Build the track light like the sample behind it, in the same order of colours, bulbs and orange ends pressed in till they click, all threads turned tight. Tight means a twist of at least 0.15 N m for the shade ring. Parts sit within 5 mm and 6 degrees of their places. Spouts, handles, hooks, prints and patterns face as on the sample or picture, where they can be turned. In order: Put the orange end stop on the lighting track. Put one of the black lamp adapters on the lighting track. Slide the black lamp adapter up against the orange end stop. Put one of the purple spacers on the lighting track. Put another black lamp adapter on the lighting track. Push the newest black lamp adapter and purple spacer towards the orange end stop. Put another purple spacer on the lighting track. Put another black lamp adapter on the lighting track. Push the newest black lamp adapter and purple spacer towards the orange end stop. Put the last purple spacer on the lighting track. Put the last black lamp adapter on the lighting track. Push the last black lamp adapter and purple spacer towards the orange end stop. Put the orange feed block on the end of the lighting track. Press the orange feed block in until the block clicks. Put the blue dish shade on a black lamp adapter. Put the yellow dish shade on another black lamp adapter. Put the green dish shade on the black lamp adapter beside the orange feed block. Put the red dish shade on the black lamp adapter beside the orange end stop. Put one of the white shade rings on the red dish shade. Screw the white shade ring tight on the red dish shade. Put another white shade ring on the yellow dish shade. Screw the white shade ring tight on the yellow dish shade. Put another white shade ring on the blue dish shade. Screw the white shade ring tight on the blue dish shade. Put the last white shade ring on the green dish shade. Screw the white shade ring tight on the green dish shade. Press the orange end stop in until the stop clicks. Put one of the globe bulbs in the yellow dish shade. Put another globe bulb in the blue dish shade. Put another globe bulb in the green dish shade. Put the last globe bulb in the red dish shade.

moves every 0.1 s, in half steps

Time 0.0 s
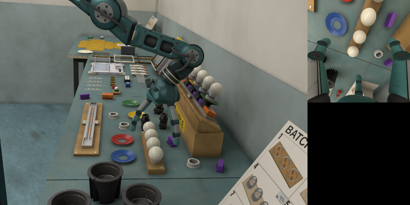C520 R512595464500600500600500502148t500416653i573542653m427542653e470513475

hold
R501498504500508500500t500506500i495497500m505497500
R502496512500522500500t500512500i490494500m510494500
R505496525502544500500i490494500m510494500
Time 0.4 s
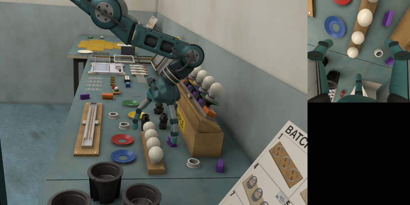C520 R513595466500600500600500491135t500424653i566538653m434538653e470513475

R505500537502566502500t500509500i491495500m509495500
R506502545502580502500t500506500i491495500m509495500
R505506551502586502500t500505500i491495500m509495500
R504508557502586502500t500505500i491495500m509495500
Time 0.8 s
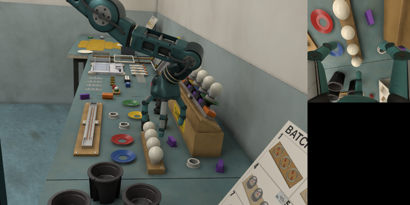C520 R514596476499600501578502438113t500433653i555532653m445532653e468515475

R504508561500588502500t500507500i491495500m509495500
R501508565500588502500t500508500i490495500m510495500
R499506568500588502500t500508500i490494500m510494500
R493502580496586499500t500508500i490494500m510494500
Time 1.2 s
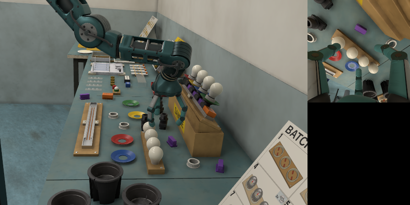C520 R515597490498600501525501403090t500442653i544526653m456526653e458527479

R487496593494580499500t500508500i490494500m510494500
R475484604494556499500t500508500i490494500m510494500
R467468608492526497500t500508500i491495500m509495500
R457456609488488496500t500511500i495497500m505497500
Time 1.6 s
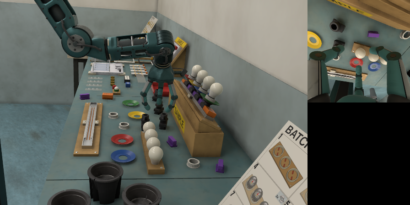C520 R510592512499600495493495400067t500451653i533519653m467519653e445537489

R451446608488456498500t500512500i496498500m504498500
R455444605492440499500
R466446602498438500500t500512497i482490494m518490494
R482454602508458499500t500503500i499500500m501500500
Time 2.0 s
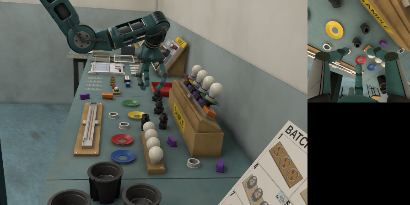C520 R502581535503600491533491406044t500465652i524514651m476514651e444536500

R499464609518486499500t500502500i502501500m498501500
R504470616522504501500
R501468621520510503500
R489462624512502504500
